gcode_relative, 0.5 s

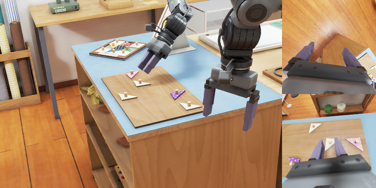R 383 -188 74, 72 12 -68, 16 -99 0, 36. L 387 455 179, 13 -2 -99, 55 -83 9, 94. Base. Camera 815 1188 653, -26 -86 -43, -95 32 -7

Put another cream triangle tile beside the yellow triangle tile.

T1 G91 G1 X19.4 Y3.3 Z-30.6
